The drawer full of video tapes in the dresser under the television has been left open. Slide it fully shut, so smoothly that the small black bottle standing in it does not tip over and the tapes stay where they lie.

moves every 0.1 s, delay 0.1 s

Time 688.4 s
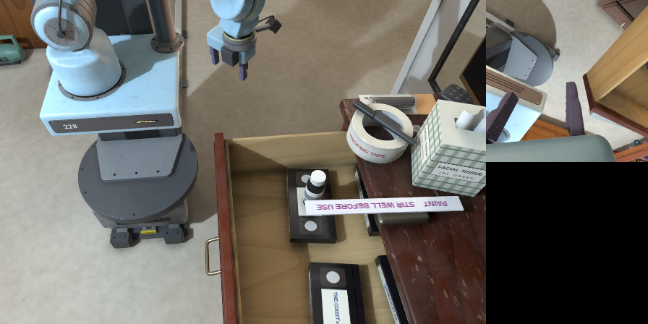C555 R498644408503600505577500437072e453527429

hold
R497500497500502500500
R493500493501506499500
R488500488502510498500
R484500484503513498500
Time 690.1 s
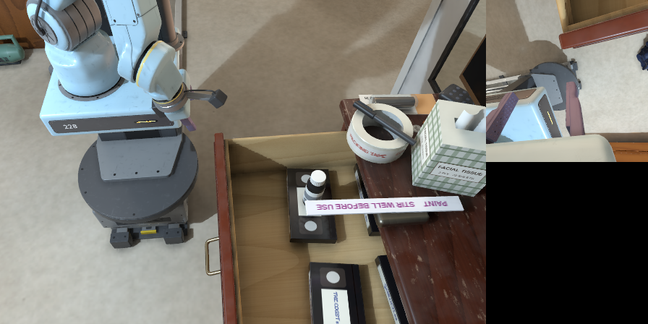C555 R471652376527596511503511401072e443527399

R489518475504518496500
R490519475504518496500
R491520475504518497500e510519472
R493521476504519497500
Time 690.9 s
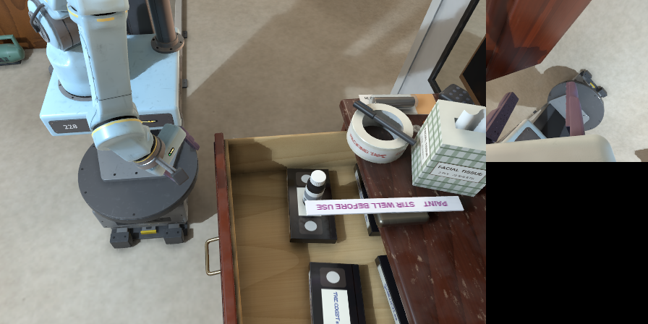C555 R463670354541591505452526416072e449543372

R499524479503518496500
R500526479504518497500
R500526479504518497500
R500526479504518497500
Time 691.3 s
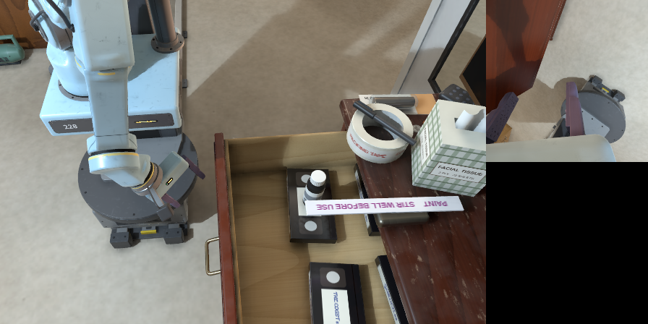C555 R463681345546589498433533433072e452555361

R501524481503517497500
R502521484503515497500
R502517487503512498500
R501513491502509499500
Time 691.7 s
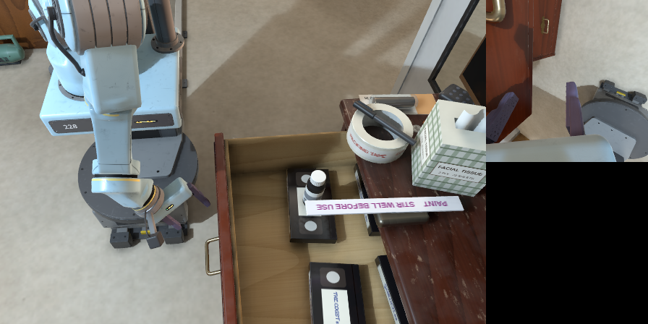C555 R463691337548587491421540454072e454566353

R500507495501505499500
R500503498
hold
hold
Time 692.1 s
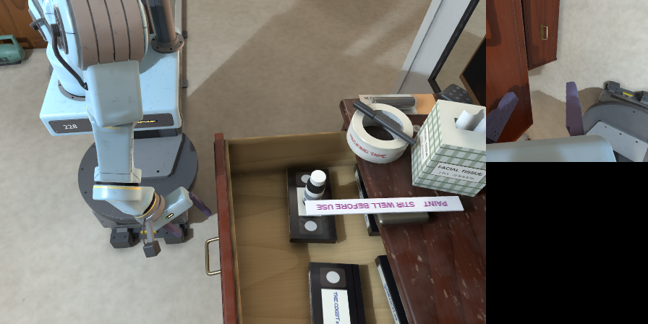C555 R463694335549587490418541460072e454570350

R501500500
R504500500
R507500501
R508500501
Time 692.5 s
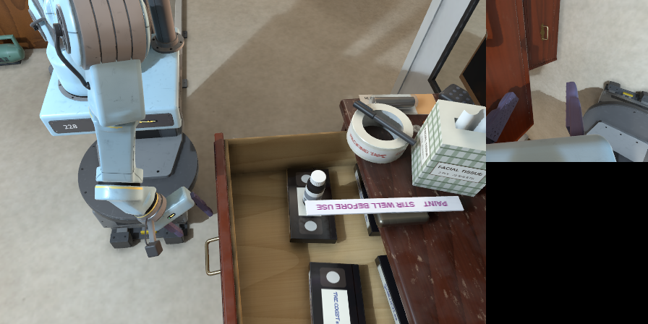C555 R465694335549587490418541459072e455570351

R509500501499500499500
R509500501
R509500501
R511500501
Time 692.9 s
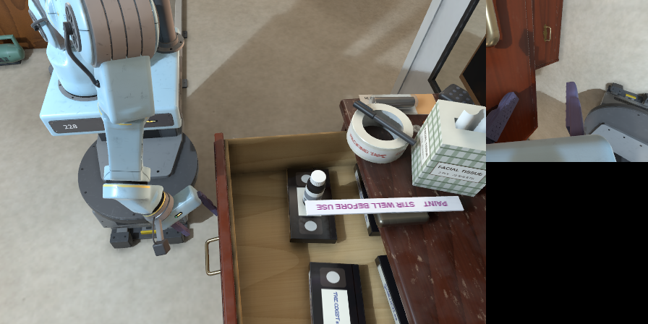C555 R468694336550586489419542459071e457570352

R516501501
R521501501500499499500
R524501501
R528501502500500499500
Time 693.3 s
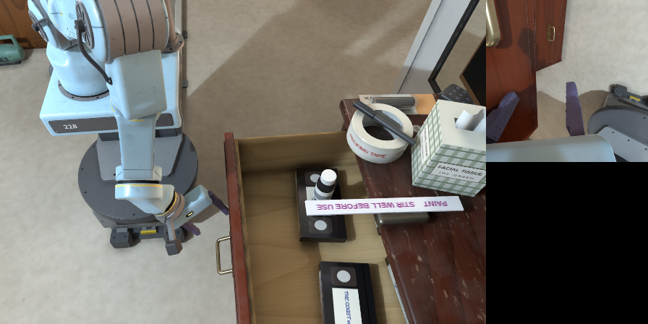C555 R475694336551586490420542458071e460571355

R532501503500500499500
R536501503500499498500
R539500503
R540500503499499498500
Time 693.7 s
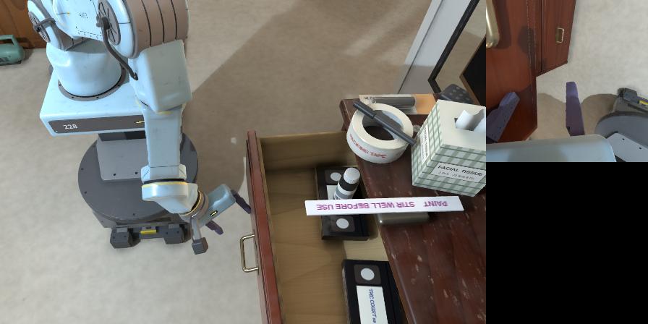C555 R489695337552585490421544458071e466571359

R541500503499499498500
R541500504500499498500
R541500504500499498500
R540501503500499498500
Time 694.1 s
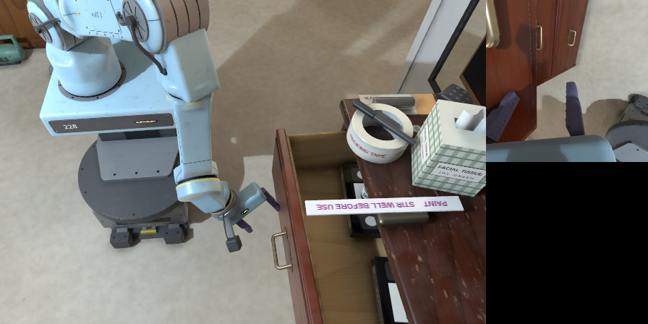C555 R506695338554584490422545456071e472573364

R541501503500499498500
R540500504500499498500
R539500504500499497500
R537500503
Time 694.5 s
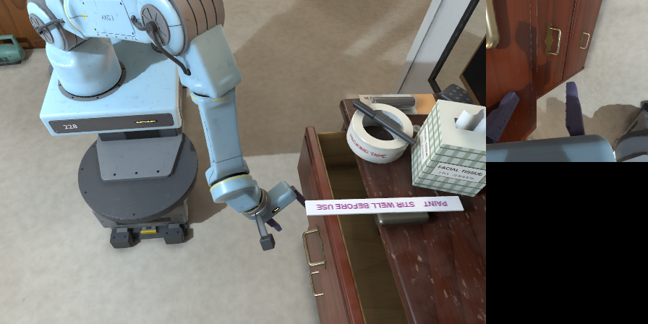C555 R522695340556582491424547455071e477576368

R535500503499499498500
R530500503
R526500503500499498500
R521500502
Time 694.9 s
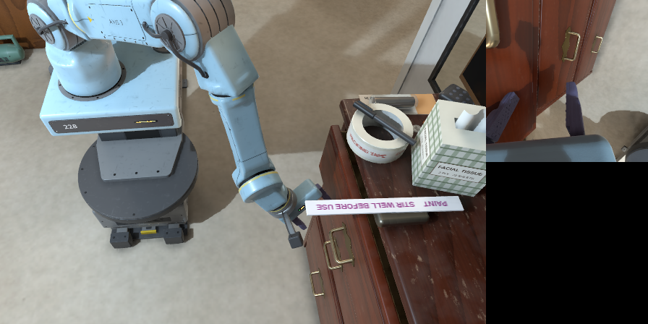C555 R536695341558581490425548454071e480580370

R518500501
R515500501
R511500501500499499500
R508500501
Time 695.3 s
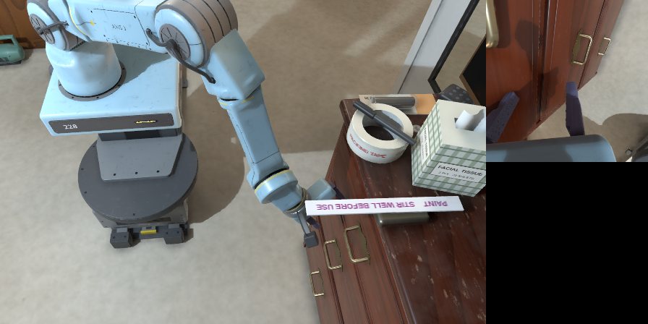C555 R543696341559580491426549454071e481583369

R508500501
R507500501
R507500501
hold
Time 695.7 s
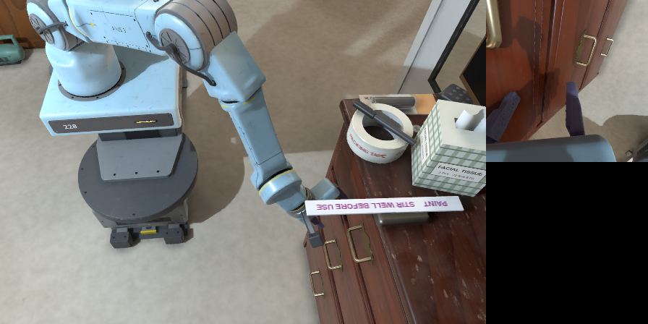C555 R545696341559580492427549453069e481584369

hold
R495500500
R484500499
R468500497
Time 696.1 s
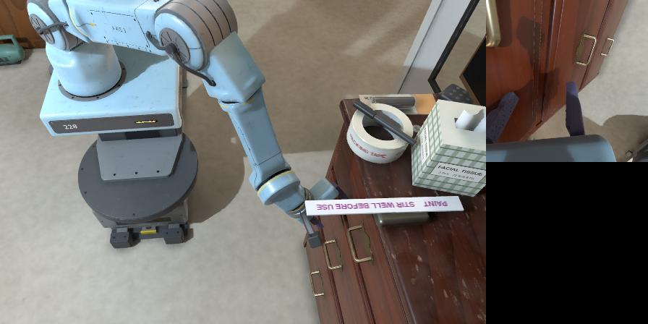C555 R542695341560580492427550453072e481583369

R456501495
R452500495
R454501496
R462501496
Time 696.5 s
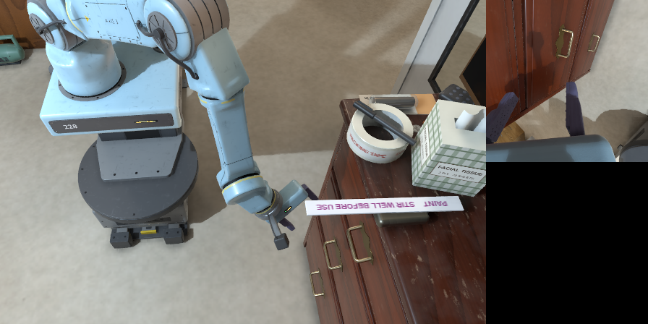C555 R525695340560580492427549453072e478579368

R474500497
R486500499500500500500
hold
hold
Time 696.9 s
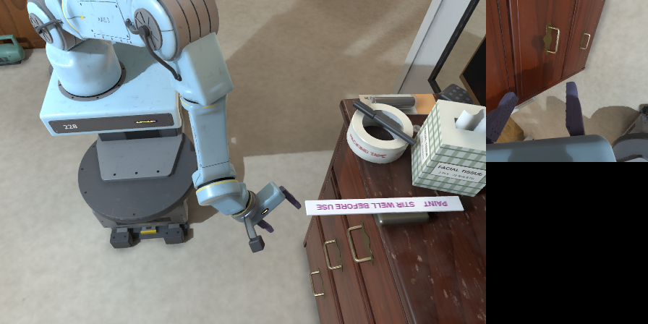C555 R515695339560580491427550453072e475577365

hold
hold
hold
hold
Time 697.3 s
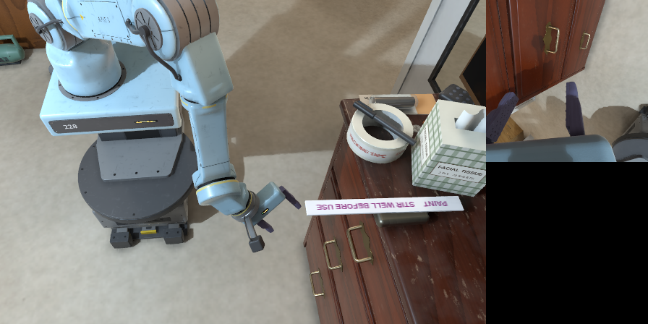C555 R516696339560580491427549453072e475577365

hold
hold
hold
